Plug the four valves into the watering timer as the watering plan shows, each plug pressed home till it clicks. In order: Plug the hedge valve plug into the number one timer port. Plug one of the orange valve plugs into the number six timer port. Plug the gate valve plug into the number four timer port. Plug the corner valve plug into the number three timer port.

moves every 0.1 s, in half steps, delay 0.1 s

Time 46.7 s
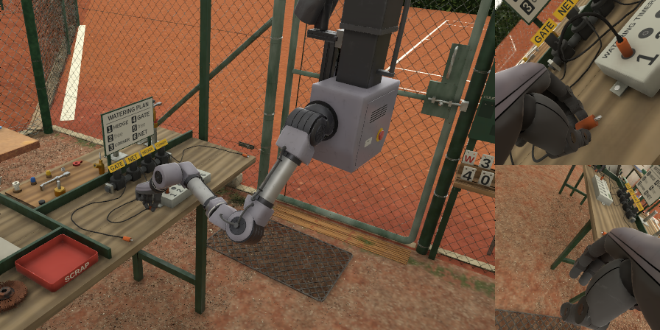C527 R611680748502600497423500437033t515523624i523571625m505570625r489540566l473538559e655638693 L427707565487599502566510425008t515466624i521442625m505444625r488459558l473461553e512677498

L523448533499528526500t501486496r500499498l500499498
L524454537499528526500
L526460541499530524500r500499499l500499499
L530466545499530524500
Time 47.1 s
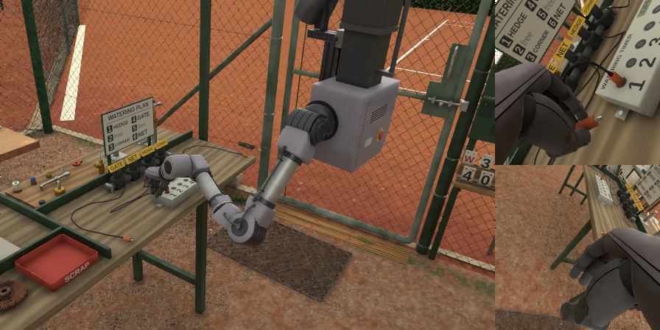C527 R611680748502600497423500437033t515523624i523571625m505570625r489540566l473538559e655638693 L432696572469595506546520414008t514466624i521442625m505444625r488458556l472460551e513677495

L532470551501530526500
L534474553501528526500
L532480553499528526500
L532484553499528526500
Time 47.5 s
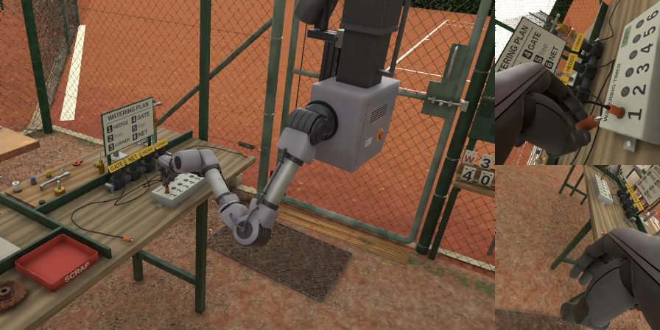C527 R611680748502600497423500437033t515523624i523571625m505570625r489540566l473538559e655638693 L438689583454588514522527406008t514466624i521442625m505444625r488457556l472459551e517682500

L532486555499530526500
L534490553499530526500t503485495
L534492553499528526500t503486495i499508497
L534496555499528524500t503485495
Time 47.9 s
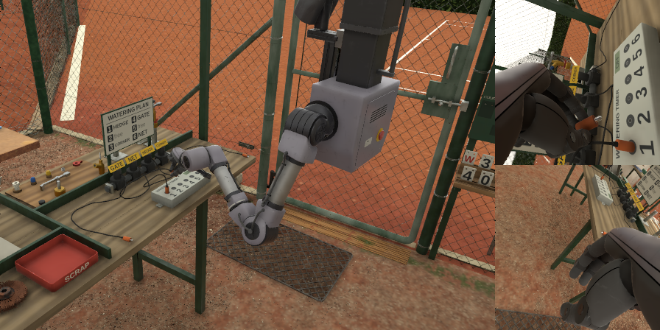C527 R611680748502600497423500437033t515523624i523571625m505570625r489540566l473538559e655638693 L444686595441577524496528404008t515466624i521442625m505444625r488457556l472459551e524688511

L533498557499530524500t502486495
L530500555499530526500t502485495i499509497
L530502555499530526500t502483495i499510497m500507497
L532504555499528526500t502481493i499511496m500508496
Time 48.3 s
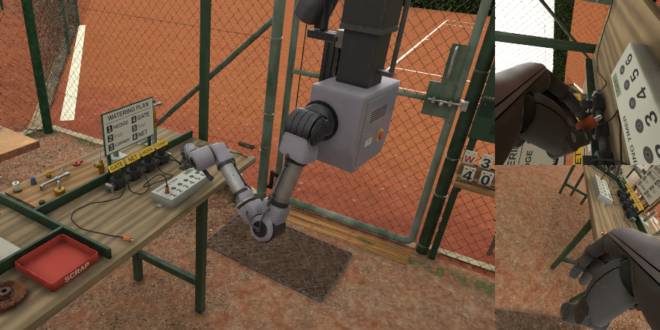C527 R611680748502600497423500437033t515523624i523571625m505570625r489540566l473538559e655638693 L451685607434566537471524407008t515466624i521442625m505444625r488457556l472459551e531692523

L533506557499528526500m500509496
L531508557499530526500i499512496
L530510555499530526500t502480493
L528512555499530526500
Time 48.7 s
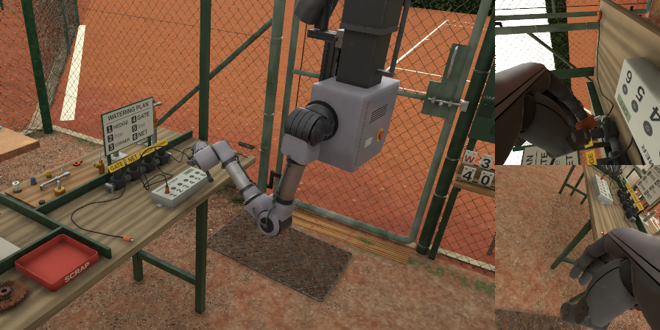C527 R611680748502600497423500437033t515523624i523571625m505570625r489540566l473538559e655638693 L458686619432553551449515416008t515466624i521442626m505444625r488457556l472459551e537694534

L526516555499530526500
L524518553499528524500
L516518543501524520500
L507516530501518514500t502483494i499511496
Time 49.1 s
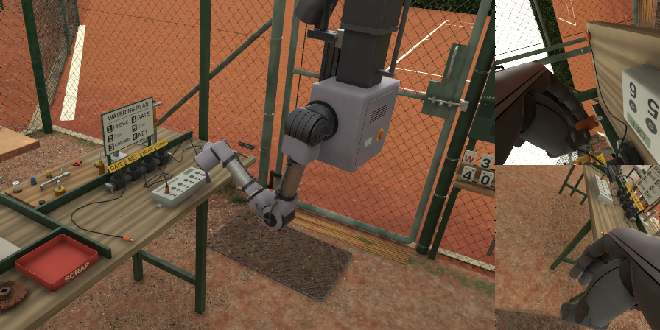C527 R611680748502600497423500437033t515523624i523571625m505570625r489540566l473538559e655638693 L463689631435541564431504428008t514466624i521442626m505444625r488457556l472459551e541694543

L503512512498510508500t502486496i499509497m500507497
hold
L500500500500500500500
Lt502485495
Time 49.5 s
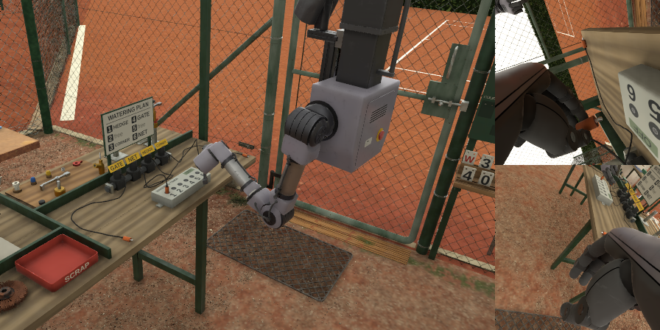C527 R611680748502600497423500437033t515523624i523571625m505570625r489540566l473538559e655638693 L464691634437538568426500432008t514467624i521443626m505444625r488457556l472459551e540694545

hold
hold
hold
L498514506512494505500
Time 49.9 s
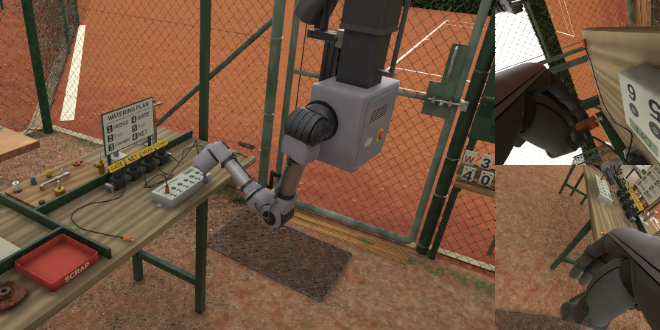C527 R611680748502600497423500437033t515523624i523571625m505570625r489540566l473538559e655638693 L464691634437538568426500432008t514467624i521443626m505444625r488457556l472459551e540694545

L495526512525490513500
L498536510531488515500t502484495i499510497
L498534506531486517500t503482494i499511496m500508496
L498534504529486517500t503480493m500509495
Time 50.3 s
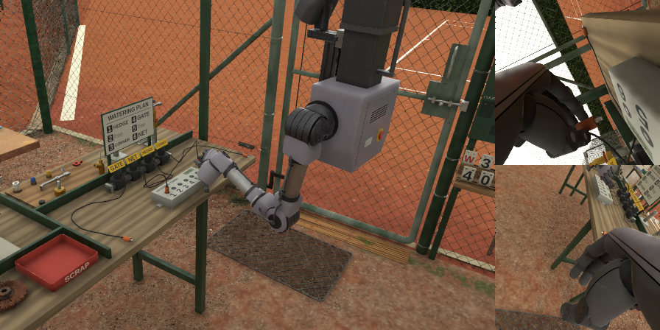C527 R611680748502600497423500437033t515523624i523571625m505570625r489540566l473538559e655638693 L463696636430520568431506428008t514467624i521443626m505444625r488457556l472459551e545695542

L500534502527488515500t503482494m500508496
L500530498518492509500t502485495i499509497m500507497
L500522498
L500518498500500500500
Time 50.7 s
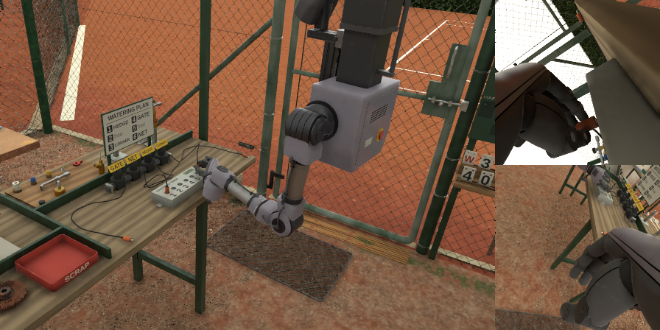C527 R611680748502600497423500437033t515523624i523571625m505570625r489540566l473538559e655638693 L463702636424503565436512424008t514467624i521443626m505444625r488457556l472459551e547695537

L500518498
hold
Lt502484495
L502506498t503482494i499511496m500509496
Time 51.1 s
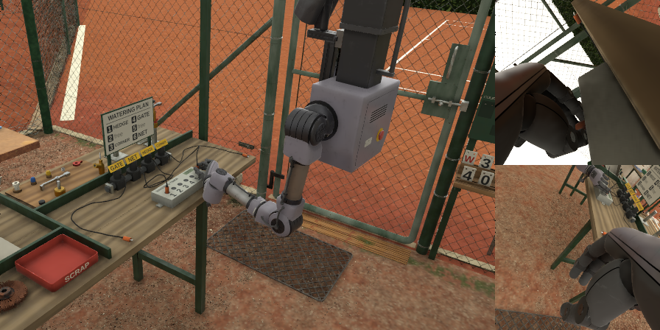C527 R611680748502600497423500437033t515523624i523571625m505570625r489540566l473538559e655638693 L462704636424503565436512424008t514466624i521443626m505444625r488457556l472459551e547695536

Lt503480493i499512495m500510495
Lt504476491i499514494m500512494
L502510498498500498500t504472488i499516493m500514493
L502516496t504471488
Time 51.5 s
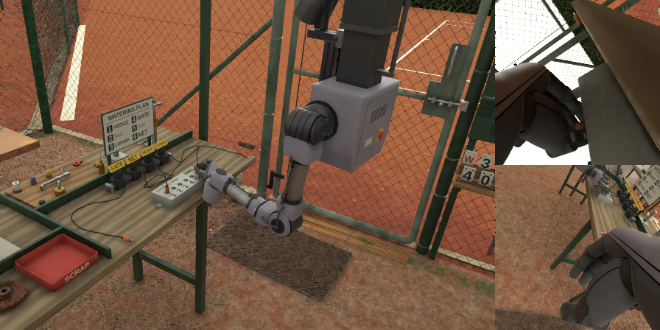C527 R611680748502600497423500437033t515523624i523571625m505570625r489540566l473538559e655638693 L462704636424503565436512424007t514466624i521443626m505444625r488457556l472459551e547695536

L502520494496500498500
L502524492
L504526490
L504528490
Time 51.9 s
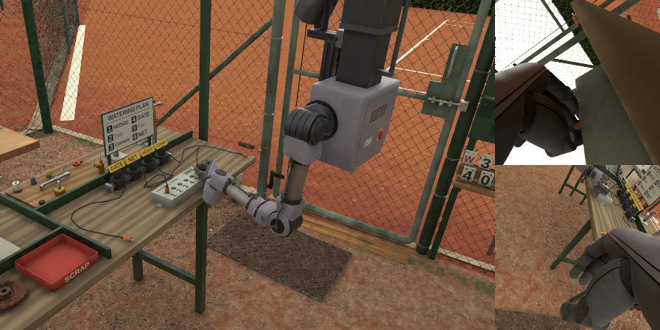C527 R611680748502600497423500437033t515523624i523571625m505570625r489540566l473538559e655638693 L462705636424503565436512424007t513465624i521442626m505443626r488457556l472459551e547695536

L504528490
hold
hold
L502512496t505476490i499515494m500514493r500500501l500501501
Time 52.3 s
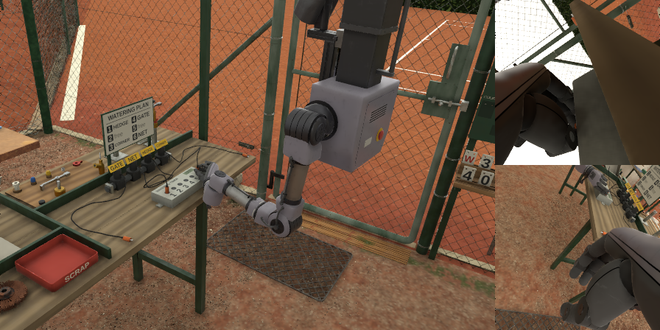C527 R611680748502600497423500437033t515523624i523571625m505570625r489540566l473538559e655638693 L462706636424503565436512424007t513464624i521442626m505443626r488457556l472459551e547695535

L502504500498500500500t503490496i500505497m500503496r500501504l500502504
L502500502t502506500i501492499m500491499r500503507l501503507
L502498502t502512501i501488500m500487500r500501506l500501506
L510494496t501514501i501488500m500486501r500501506l500501505
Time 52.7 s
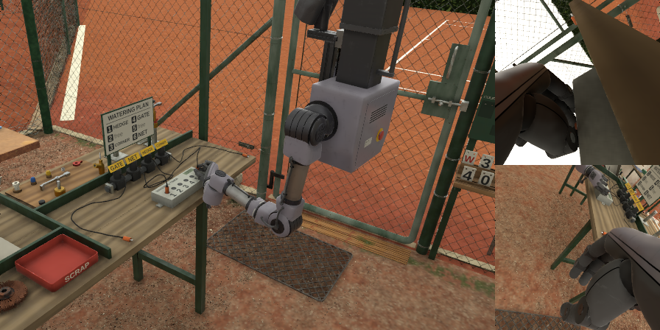C527 R611680748502600497423500437033t515523624i523571625m505570625r489540566l473538559e655638693 L462706636424504564436512424013t514467624i522438625m505439624r489459561l473462556e547695536

L518490489t501510500i501493500m500492500r500500504
L527478479t500503500i500498500m500498500r500501503
L531462469500500498500
L512446459493498488500
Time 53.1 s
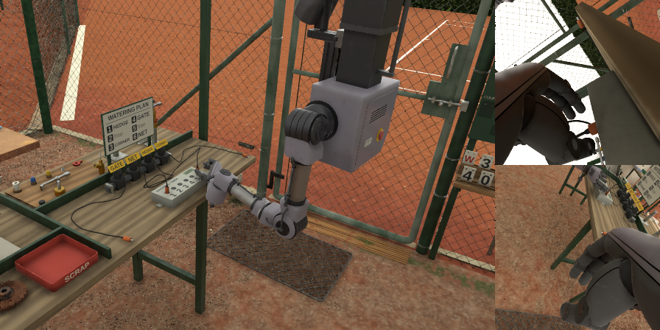C527 R611680748502600497423500437033t515523624i523571625m505570625r489540566l473538559e655638693 L467702633424504565436512424034t515478624i523429625m505429625r489460566l473463559e551696534

L486434451487496479500
L459438438483494473500
L445452424481494469500
L438468417481494469500
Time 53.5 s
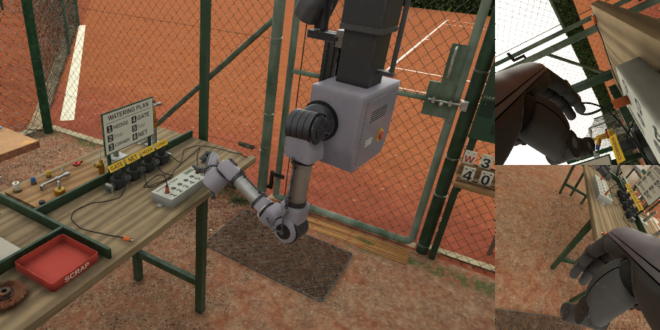C527 R611680748502600497423500437033t515523624i523571625m505570625r489540566l473538559e655638693 L463691621424523561440514421033t515477625i523429626m505429625r489460566l473463559e551695528

L434476413481494467500
L434484417481494467500
L432488417481494469500
L432492415481494469500
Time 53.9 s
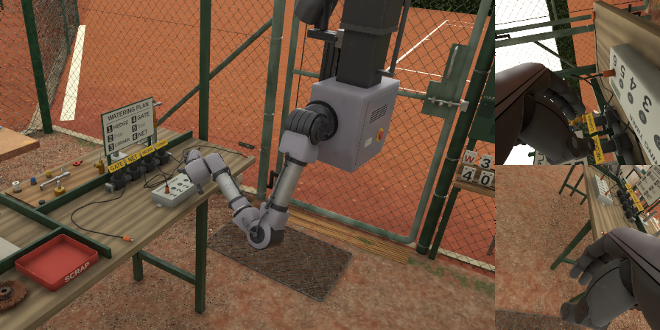C527 R611680748502600497423500437033t515523624i523571625m505570625r489540566l473538559e655638693 L449687603431549553447516417033t515477625i523429626m505429625r489460566l473463559e528688507

L434496415481494469500
L432500415481494467500
L432502417481494469500
L434504415479496469500
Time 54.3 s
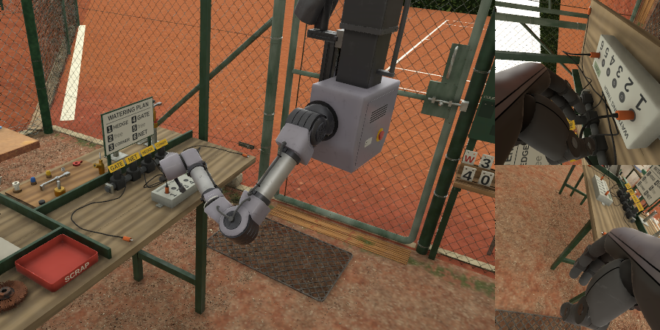C527 R611680748502600497423499437033t515523624i523571625m505570625r489540566l473538559e655638693 L435687584443571542454515412033t515477625i523429626m505429625r489460566l473463559e507668487

L436508413479496469500
L436512415481494469500
L436516415481494469500
L438520413479494469500
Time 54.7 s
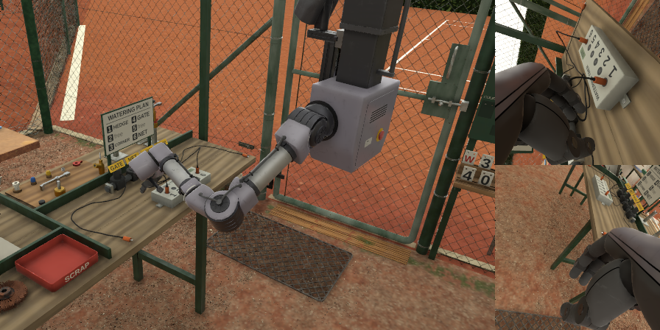C527 R611680748502600497423500437033t515523624i523571625m505570625r489540566l473538559e655638693 L422690565460587529460512409033t515477625i523429626m505429625r489460566l473463559e497654484

L442526412479494469500
L446532414479494469500
L452540416479494469500
L467546427481496471500
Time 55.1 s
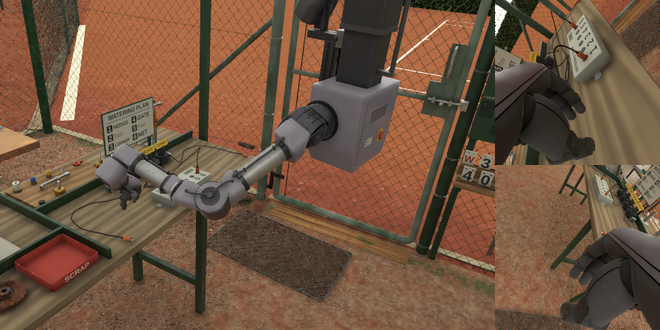C527 R611680748502600497423500437033t515523624i523571625m505570625r489540566l473538559e655638693 L411696546480597514466507406033t515477625i523429626m505429625r489460566l473463559e488654495

L479550435481496473500
L492552448483496477500
L504550464485498481500
L511540479487500487500
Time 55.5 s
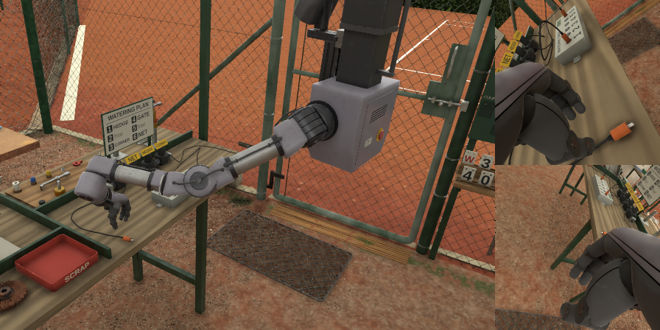C527 R611680748502600497423500437033t515523624i523571625m505570625r489540566l473538559e655638693 L408706532499600504470503405033t515477625i523429626m505429625r489460566l473463559e478649512

L508520492492500494500
hold
hold
hold
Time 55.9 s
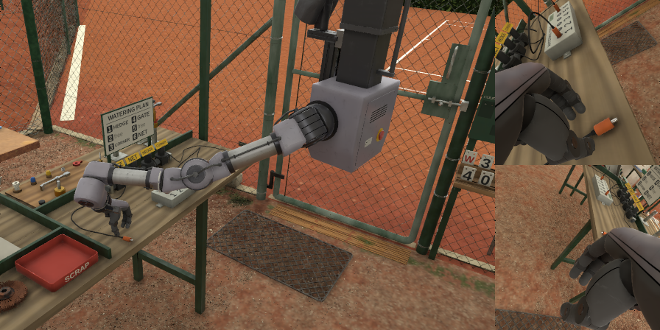C527 R611680748502600497423500437033t515523624i523571625m505570625r489540566l473538559e655638693 L410709530504600500471501404033t515477625i523429626m505429625r489460566l473463559e475646518

hold
L508516500498502500500t500497500i500502500m500501500
L516530497498504500500t500494500i499506500m500505500
L518538497t500494500
L512536497500502500500t500494500i499506500m500505500
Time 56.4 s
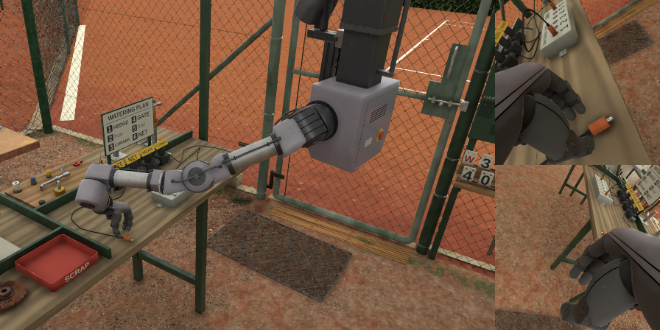C527 R611680748502600497423500437033t515523624i523571625m505570625r489540566l473538559e655638693 L411712530503600498469500405029t515475625i522431626m505430625r489460566l473463559e476648517

L504522498t500495500i499506500m500505500
Lt500496500i499506500m500505500
Lt500495500i499506500m500505500
L502504502t499495500i499506500m500505500
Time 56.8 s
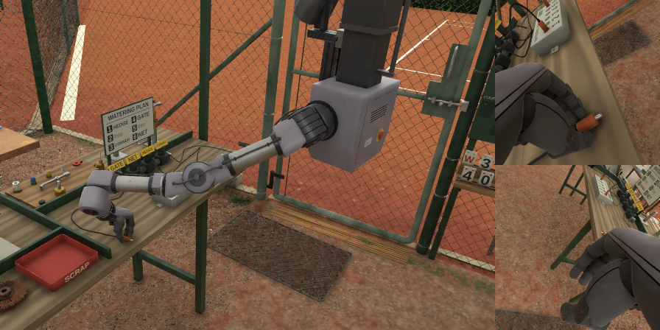C527 R611680748502600497423500437033t515523624i523571625m505570625r489540566l473538559e655638693 L412717530503600498468500405016t516469625i522439626m505437625r489460566l473463559e476649518

Lt499494499i500503499m500505500
Lt499499499i500501499m500505500
Li500501499m500505500
Lt500497499i500502499m500501500
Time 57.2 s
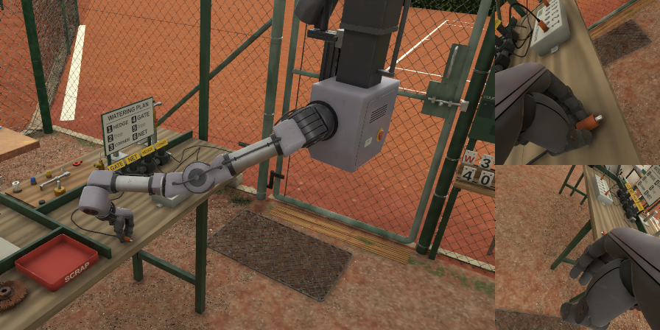C527 R611680748502600497423500437033t515523624i523571625m505570625r489540566l473538559e655638693 L412717529503600498468499405011t515468625i521441626m505443625r489460566l473463559e476649518

Lt501488497i500506499m500502499r500500499l500500499
Lt502480494i499509497m500504497r500500497l500500498
L500500502500500502500t502476492i499511496m500508496l500500497
L494486508500504506500r500500497
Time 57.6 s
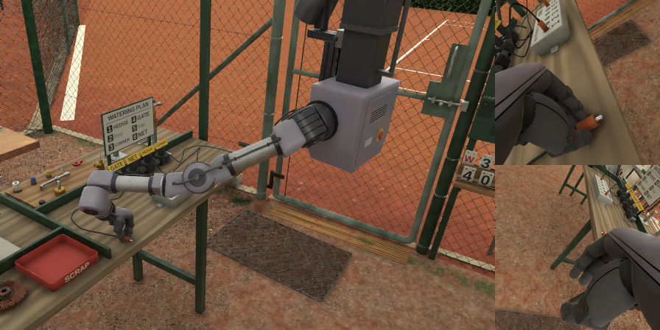C527 R611680748502600497423500437033t515523624i523571625m505570625r489540566l473538559e655638693 L412717530503600498468499405009t515467624i521442626m505444625r489460565l473463558e476649518

L489466517501506512500r500500497l500500498
L490446535503508520500i499512496l500500498
L500438550505512524500r500500497l500500498
L517440563505514526500
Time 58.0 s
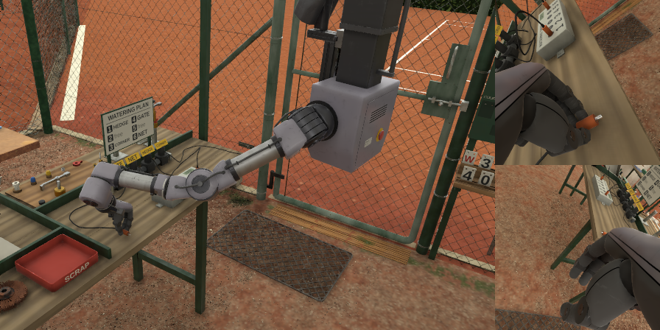C527 R611680748502600497423500437033t515523624i523571625m505570625r489540566l473538559e655638693 L410710534494600499465497406008t515465624i521442626m505444625r489460561l473463556e481653511

L525442575507512528500r500499497l500499498
L538450582509512528500
L546456586513514529500
L552466588515512529500r500499498l500499498
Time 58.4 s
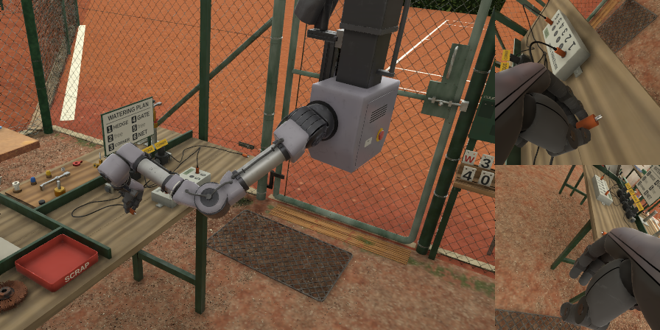C527 R611680748502600497423500437033t515523624i523571625m505570625r489540566l473538559e655638693 L415698549475597504457492410008t515465624i521441626m505444625r488459558l473462553e488658500

L552470586515510529500
L554474586517510529500
L556478586517510529500r500499499l500499499
L558482586519508529500
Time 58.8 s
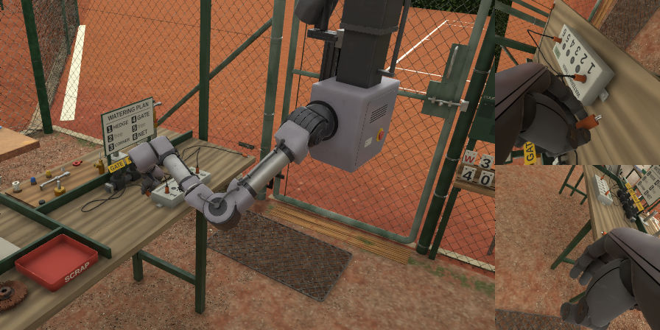C527 R611680748502600497423500437033t515523624i523571625m505570625r489540566l473538559e655638693 L425691568455588517451492413008t515465624i521441626m505444625r488458556l472461551e496662494

L560486585519506529500
L560490587521506529500
L562494587521506529500
L560496587521502529500
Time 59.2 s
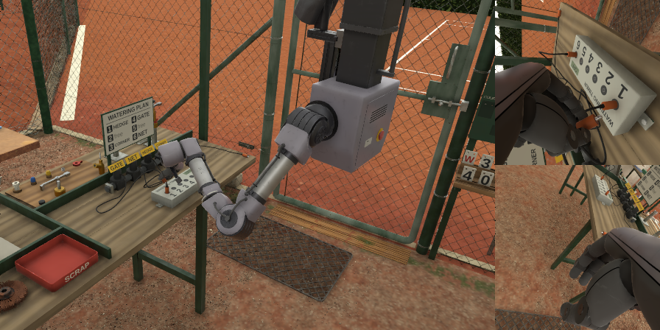C527 R611680748502600497423500437033t515523624i523571625m505570625r489540566l473538559e655638693 L437687586439573530449493414008t515465624i521441626m505444625r488457555l472460551e506675499

L560500585521500527500
L560508587523500527500
L556516590523498527500
L543522576519498523500
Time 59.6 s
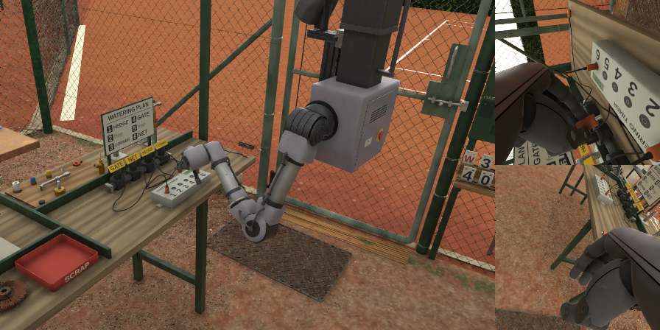C527 R611680748502600497423500437033t515523624i523571625m505570625r489540566l473538559e655638693 L449687605426554541449496414008t515465624i521441626m505444625r488457555l472460551e528692521

L525530557515498519500
L509524530511498512500
L502512510
hold
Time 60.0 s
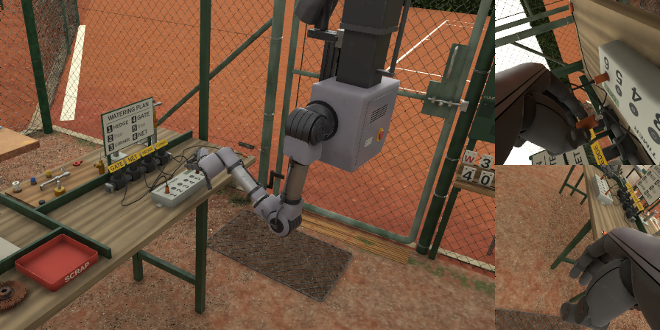C527 R611680748502600497423500437033t515523624i523571625m505570625r489540566l473538559e655638693 L455691618419538545451499413008t515465624i521441626m505444625r488457555l472460551e547695537

hold
L498502502502500502500
L494512504508500510500
L490524506517500517500
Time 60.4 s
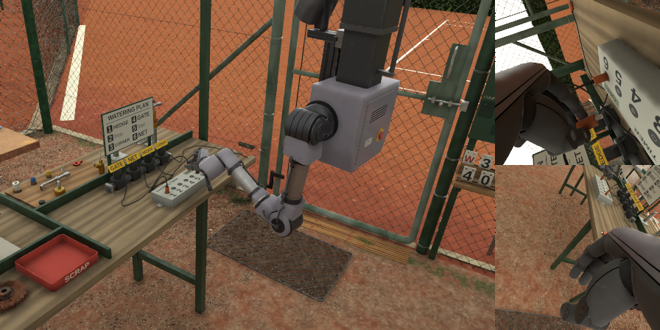C527 R611680748502600497423500437033t515523624i523571625m505570625r489540566l473538559e655638693 L455692618419536546451500413008t515465624i521441626m505444625r488457555l472460551e547695537

L490532504521500523500
L492532502521498523500
L496532500521498523500
L500532500521500523500
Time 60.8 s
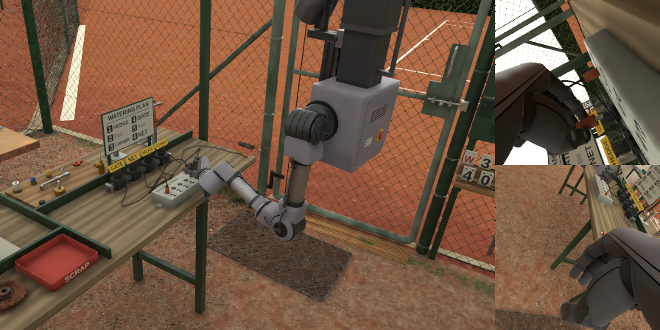C527 R611680748502600497423500437033t515523624i523571625m505570625r489540566l473538559e655638693 L453697619414516549452505413008t515465624i521441626m505444625r488457555l472460551e549695531

L500528498513500513500
L500522496
L500516498
L500518498
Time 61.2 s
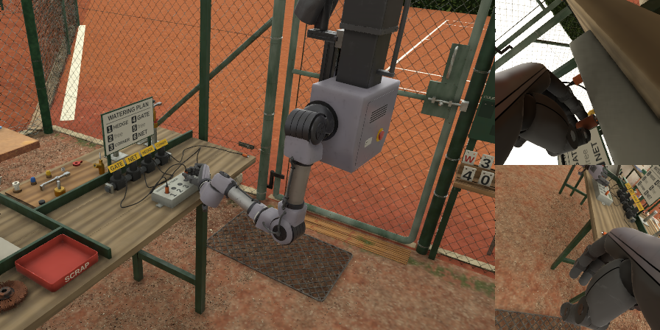C527 R611680748502600497423500437033t515523624i523571625m505570625r489540566l473538559e655638693 L453702619413505549451508413008t515465624i521441626m505444625r488457555l472460551e548695526

hold
hold
L502504500
hold
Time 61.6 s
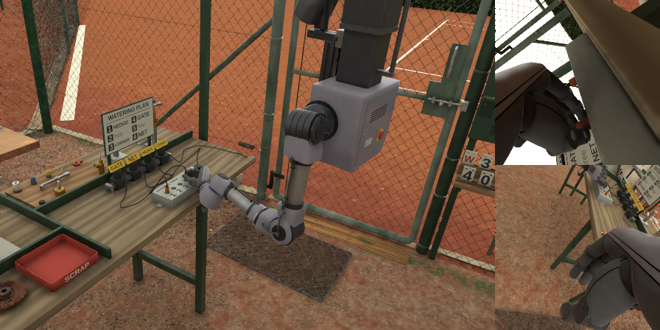C527 R611680748502600497423500437033t515523624i523571625m505570625r489540566l473538559e655638693 L453704619413505549451508413008t514465624i521441626m505443625r488457555l472460551e547695525

Lt503476490i499514494m500511494
L502510498t504472488i499516493m500513493
L502514496498500498500
L504518496t504471488
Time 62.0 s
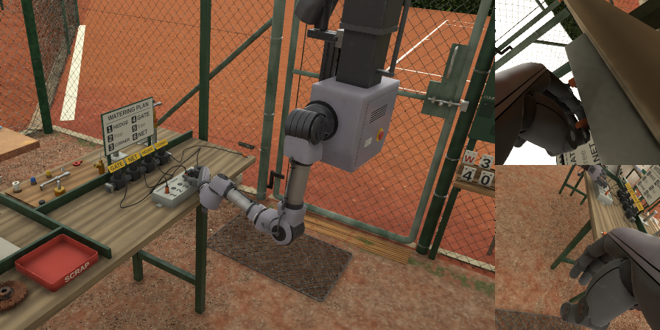C527 R611680748502600497423500437033t515523624i523571625m505570625r489540566l473538559e655638693 L453704619413505549451508413007t514465624i521441626m505444625r488457555l472460551e547695525

L504522494i499517494
L504524492496502498500
L504520492
L504520494496500496500
